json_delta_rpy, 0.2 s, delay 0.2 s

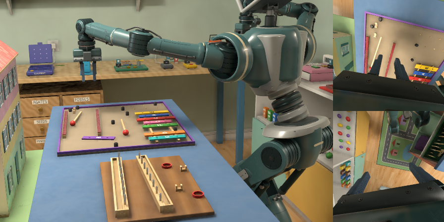R 339 -242 228, 0 0 -100, 0 100 0, 110. L 537 508 162, 1 -1 -100, -52 -85 0, 34. Base. Camera -1019 1435 505, 73 -63 -26, -66 -75 -2

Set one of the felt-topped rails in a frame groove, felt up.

{}
